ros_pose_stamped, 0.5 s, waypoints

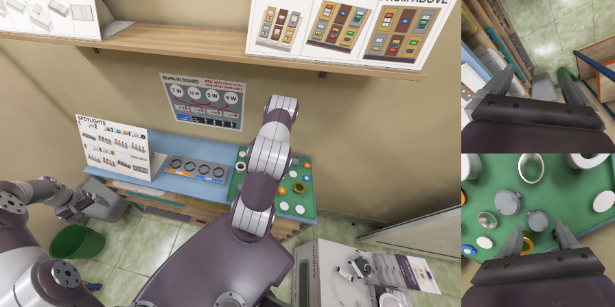R 254 -551 62, 0 1 -100, 98 18 0, 64. L 536 228 130, 0 0 -100, 0 100 0, 94. Base. Head -42 53. Camera -3 -51 812, 45 -41 -80, -67 -74 0
right_pose: {position: {x: 0.2543, y: -0.5508, z: 0.0619}, orientation: {x: -0.639, y: -0.769, z: -0.002, w: 0.004}}
right_gripper: {position: 0.0640}
left_pose: {position: {x: 0.5358, y: 0.2285, z: 0.1299}, orientation: {x: 0.000, y: -1.000, z: -0.001, w: 0.001}}
left_gripper: {position: 0.0940}
base: {forward: 0.0000, left: 0.0000, turn_left: 0.000}
head: {pan: -0.738, tilt: 0.921}

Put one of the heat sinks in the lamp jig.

right_pose: {position: {x: 0.2537, y: -0.5514, z: 0.0300}, orientation: {x: -0.639, y: -0.769, z: -0.002, w: 0.006}}
left_pose: {position: {x: 0.5361, y: 0.2283, z: 0.1298}, orientation: {x: 0.000, y: -1.000, z: 0.000, w: 0.000}}
base: {forward: 0.0001, left: 0.0000, turn_left: 0.000}
head: {pan: -0.735, tilt: 0.920}
